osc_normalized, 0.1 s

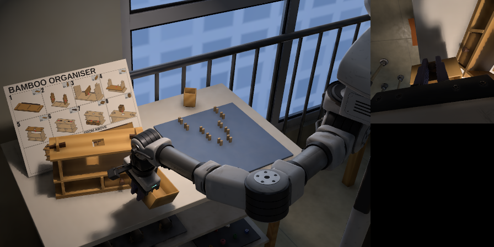R 681 305 103, 25 -9 -97, 94 -20 26, 16. Base. Camera -19 1070 1081, 47 -67 -58, -80 -60 3

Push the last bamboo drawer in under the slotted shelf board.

[0.028, 0.070, -0.014, -0.045, 0.001, 0.104, 1.00, 0.000, 0.000, 0.000]
